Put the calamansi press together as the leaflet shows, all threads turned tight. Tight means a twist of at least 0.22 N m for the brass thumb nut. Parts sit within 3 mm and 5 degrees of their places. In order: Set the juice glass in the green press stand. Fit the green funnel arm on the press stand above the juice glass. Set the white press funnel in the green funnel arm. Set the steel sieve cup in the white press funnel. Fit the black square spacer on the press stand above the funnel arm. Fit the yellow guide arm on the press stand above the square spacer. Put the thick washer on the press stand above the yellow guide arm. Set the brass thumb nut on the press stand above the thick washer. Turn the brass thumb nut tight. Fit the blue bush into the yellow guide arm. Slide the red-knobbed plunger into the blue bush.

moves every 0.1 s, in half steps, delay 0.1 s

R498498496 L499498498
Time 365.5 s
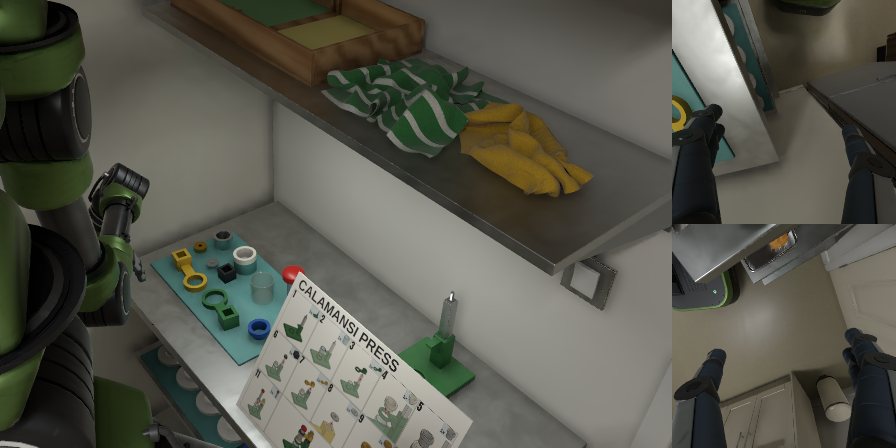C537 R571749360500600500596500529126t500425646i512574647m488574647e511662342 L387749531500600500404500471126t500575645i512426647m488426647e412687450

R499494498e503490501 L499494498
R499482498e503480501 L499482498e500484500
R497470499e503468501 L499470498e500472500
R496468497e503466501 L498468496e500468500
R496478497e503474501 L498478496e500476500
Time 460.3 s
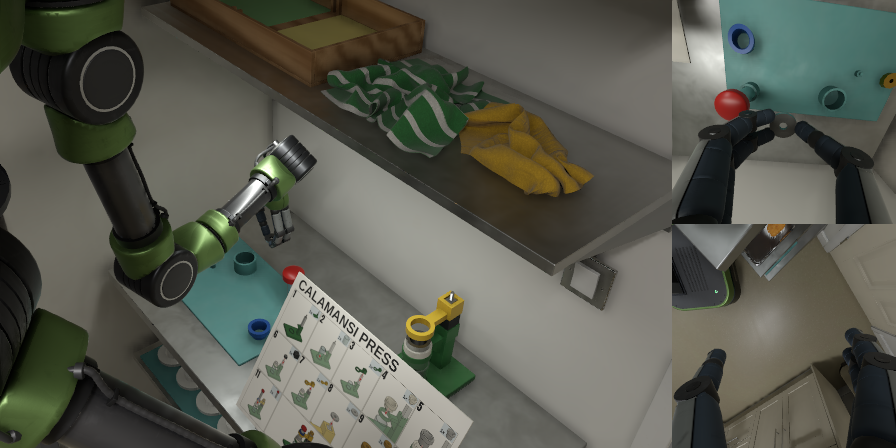C537 R560744347500600500600500506126t500425646i512574647m488574647e497657343 L477727544500600501437499578021t500520645i512482646m488483646e435683463

L610454419
L610454419
L610454419502500496500
L608454421505500493500
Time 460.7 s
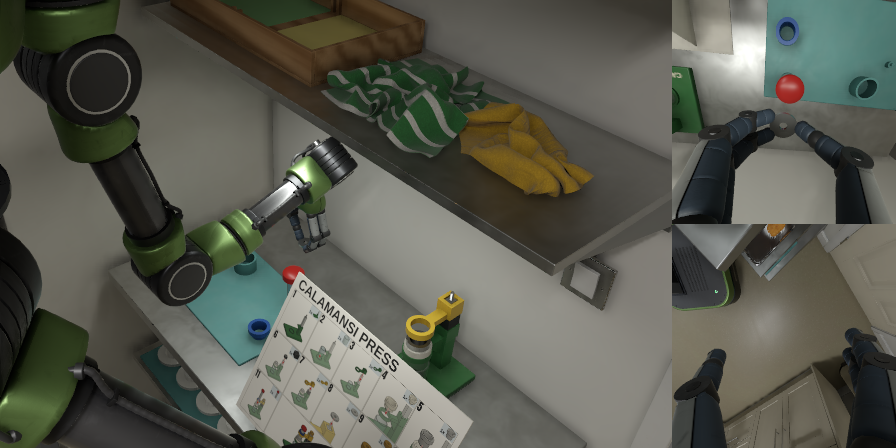C537 R560744347500600500600500506126t500425646i512574647m488574647e497657343 L498719530500600501437500578021t500520645i512482646m488483646e444682463

L607454419510500484500t500495499i500506498m500503499
L606454418513500476500t500494498
L605454416514500473500t500495498
L606454418511500472500
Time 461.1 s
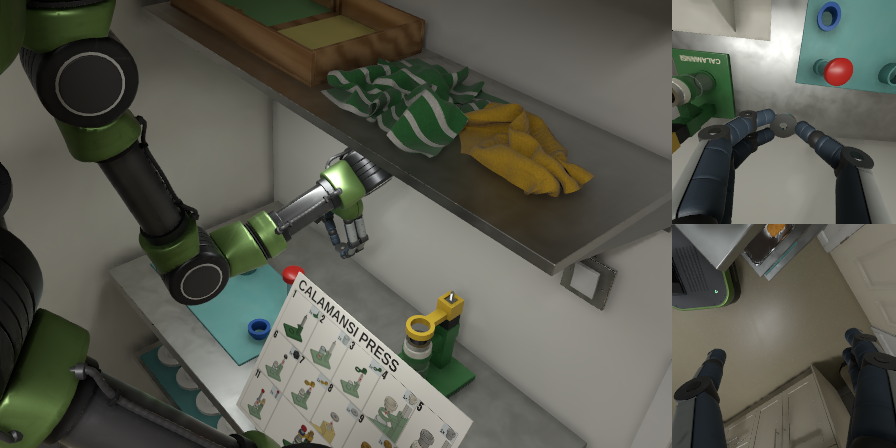C537 R561744347500600500600500506126t500425646i512574647m488574647e497657343 L514713519506600506437500578021t500521645i512482646m488483646e448681462

L610460419506500476500t500495499
L614472424501502483500
L619488430497502490500
L620504434
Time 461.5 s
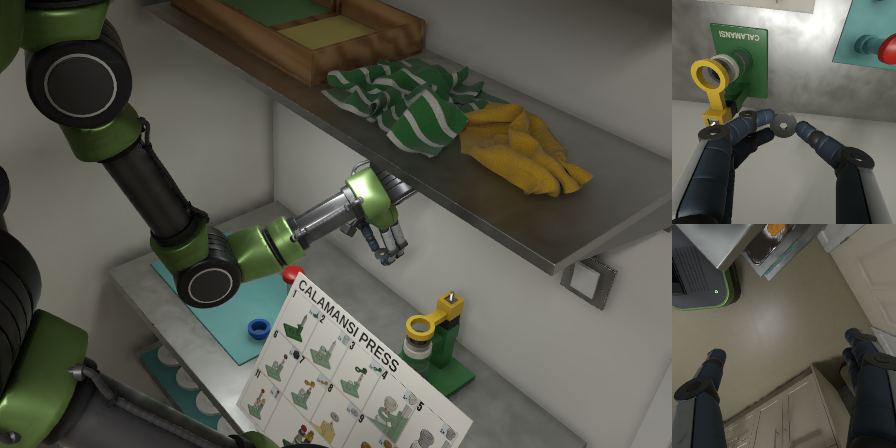C537 R560744347500600500600500506126t500425646i512574647m488574647e497657343 L536706505520597511437504578022t500521645i512482646m488483646e459677459

L611516445493500501500
L596524455494500505500t500493498
L572524470493500511500t500492498i500507498m500504499
L551522480492500515500m500505499
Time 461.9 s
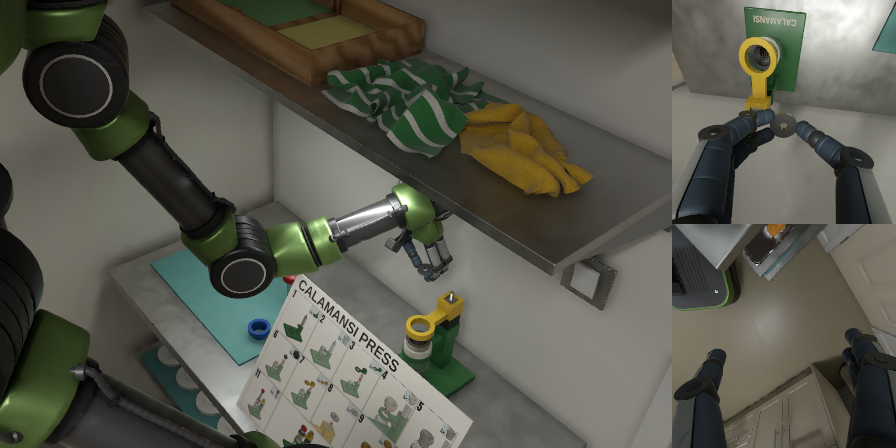C537 R561744347500600500600500506126t500425646i512574647m488574647e497658343 L552709497520598508437506578022t500521645i512482646m488483646e470672459

L541520486490500522500
L539520488489500528500t500494498i500507498m500504499
L536518490492500525500t500495498i500506498m500503499
L528514492494500518500t500494498m500504499
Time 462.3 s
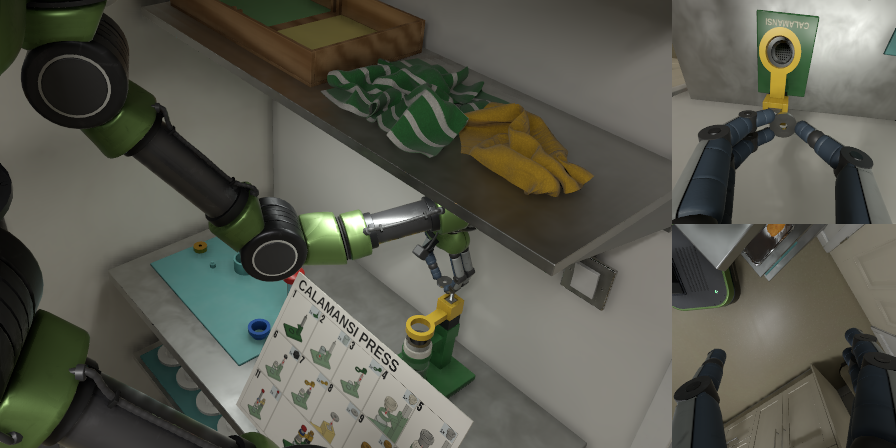C537 R560744347500600500600500506126t500425646i512574647m488574647e497658343 L562713494507600502437502577021t500521645i512482646m488483646e486660461

L515508495496500511500t500493498i500507498
Lt500495499i500506499m500503499
hold
Li500506498
